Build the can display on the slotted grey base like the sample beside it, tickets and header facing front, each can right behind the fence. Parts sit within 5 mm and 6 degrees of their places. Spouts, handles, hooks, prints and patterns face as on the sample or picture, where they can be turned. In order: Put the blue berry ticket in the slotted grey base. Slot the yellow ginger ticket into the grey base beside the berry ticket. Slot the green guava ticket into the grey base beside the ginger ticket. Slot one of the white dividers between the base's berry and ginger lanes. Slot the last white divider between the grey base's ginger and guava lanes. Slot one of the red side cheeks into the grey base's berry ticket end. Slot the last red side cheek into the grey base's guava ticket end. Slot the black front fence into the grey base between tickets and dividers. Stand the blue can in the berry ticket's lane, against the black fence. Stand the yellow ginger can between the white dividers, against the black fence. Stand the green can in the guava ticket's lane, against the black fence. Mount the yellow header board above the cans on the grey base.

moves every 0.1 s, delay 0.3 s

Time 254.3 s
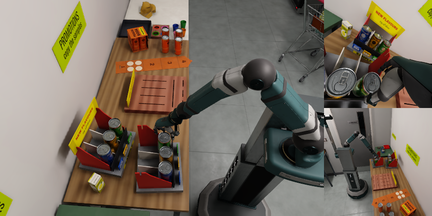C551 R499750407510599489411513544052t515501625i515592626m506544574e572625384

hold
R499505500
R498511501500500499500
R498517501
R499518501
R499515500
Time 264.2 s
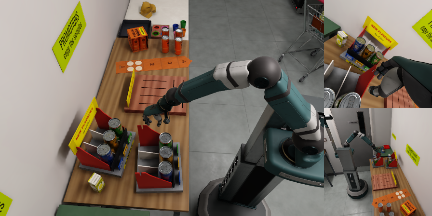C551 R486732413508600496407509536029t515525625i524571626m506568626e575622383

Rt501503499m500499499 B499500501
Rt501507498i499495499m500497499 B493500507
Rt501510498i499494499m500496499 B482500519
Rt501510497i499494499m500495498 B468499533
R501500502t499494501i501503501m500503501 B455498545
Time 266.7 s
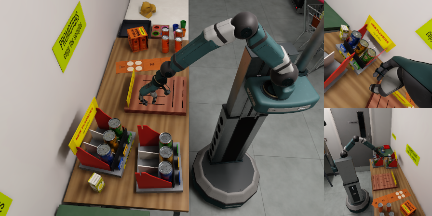C551 R479732457509600499401509506021t515529624i524565625m506565625e573622456

B446502467
B456502473
B467501481
R500500498 B480501489
R500500497
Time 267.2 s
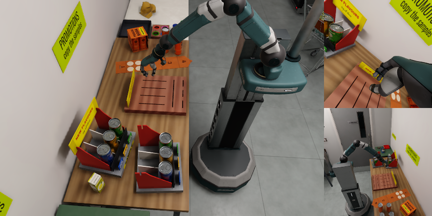C551 R479732502509600498402509517021t515529624i524565625m506565625e572622487

hold
hold
hold
hold
hold
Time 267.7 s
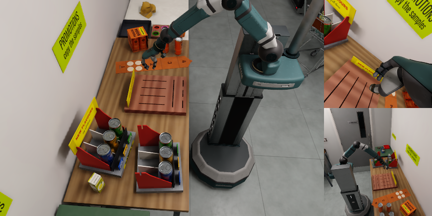C551 R479732513509600498402509520021t515529624i524565625m506565625e572622499

hold
hold
hold
hold
R493503502501499501500 B500500500
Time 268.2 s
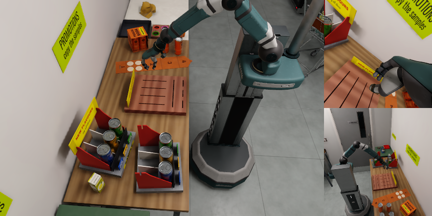C551 R479732513509600498402509520021t515529624i524565625m506565625e572622499

R485508504502498501500
R476516506503496501500
R470524508503496502500
R465531510504495503500
R462536511505495503500
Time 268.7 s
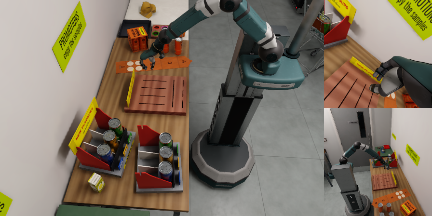C551 R476734514508600500402508518021t515529624i524565625m506565625e570624499

R462538510505494504500
R463539510505494504500
R467536509505495504500
R472532508504496503500
R479526506503496503500
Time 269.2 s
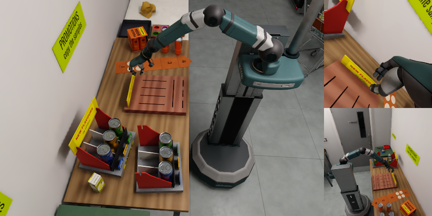C551 R457751520503600508400503509021t515529624i524565625m506565625e556644502

R485521504503497502500
R492515502
R497510500
hold
hold
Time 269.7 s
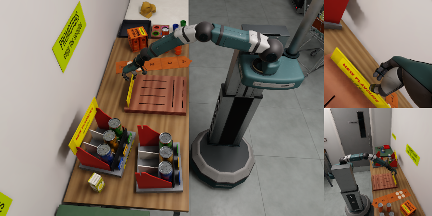C551 R445765523500599514400499502021t515529624i524565625m506565625e549667504

hold
R499507498
R498514497500499501500
R498521497
R499523498t500504500i500496500m500496500
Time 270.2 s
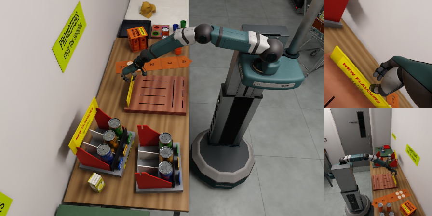C551 R445768523499599514400499502021t515529624i524565625m506565625e549670504

R499519499t500504499i500499500m500498499
R500514499t500503500i500497500m500497500
R500507499t500503500i499499500m500499500
Rt500501500i500498500m500498500
R500500500t500503499
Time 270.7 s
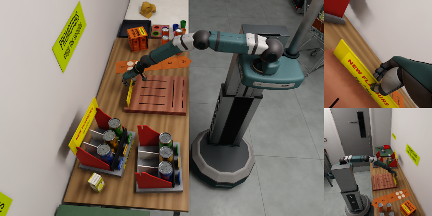C551 R444777522498599514400498501015t515532624i524562625m506562625e548679504

Rt500503500i500496500m500496500
Ri500496500m500496500
Rt500502501i500495500m500496500
Rt500503500i500495500m500495500
Rt500504500i500495500m500495500
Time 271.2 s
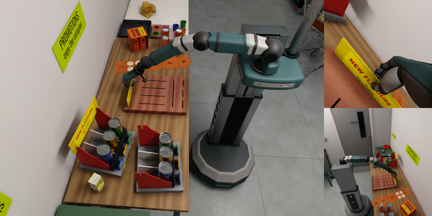C551 R444778522498599514400498501009t516536624i524559625m506559625e548680504

Rm500495500
Rt500503499i499499499m500500499
Rt500507497i499498498m500499498
Rt501511496i499496498m500497498
hold
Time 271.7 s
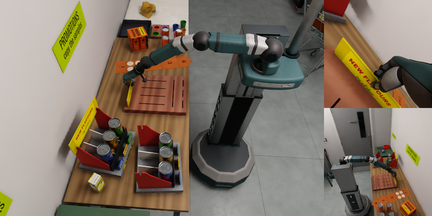C551 R444778522498599514400498501002t516537625i524554626m507553626e548680504

Ri499495498m499496498
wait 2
R500495500t500508498
R500491500t500507498i499496499m500497499
R500487500
R501485500t501507498
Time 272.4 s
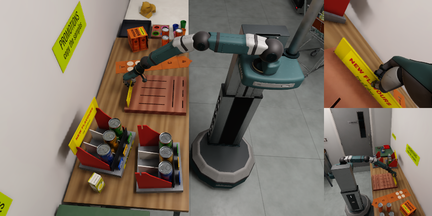C551 R444778522498599514400498501001t516539624i524555625m506554625e548679504

R501482500t501506498
R501479500
R504473499t500506498m500498499
R507467498499501500500i499497499
R510462497
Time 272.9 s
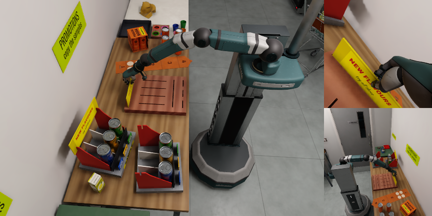C551 R444772522498599514400498501001t516538624i524555625m506554625e548674503

R512459497499501500500
R512462497
R511469497499501499500
R509480498
R507488498
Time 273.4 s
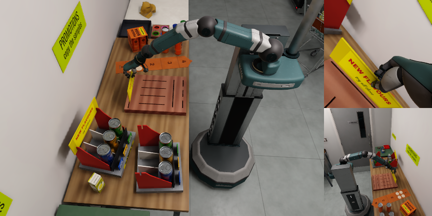C551 R448755521497599513400497502001t515538624i524554625m506554625e552656503

hold
hold
R500499500
hold
hold
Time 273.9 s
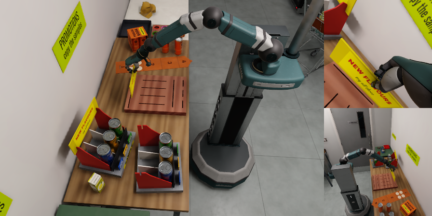C551 R452745520498599512400498503001t515538624i524554625m506554625e555646502

hold
B502500500
B508500501
B518500501
B529500502
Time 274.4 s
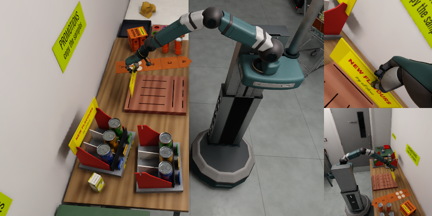C551 R452745520498599512400498503001t515538624i524554625m506554625e555646502

B538500502
B546500503
B553500503
B560500504
B565500504
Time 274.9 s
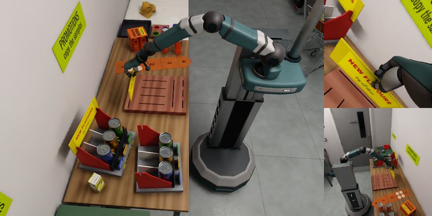C551 R451745505498599512400498503001t515538624i524554625m506554625e554646486

B569500505
B572500505
B573500505
B573500505
B571500505
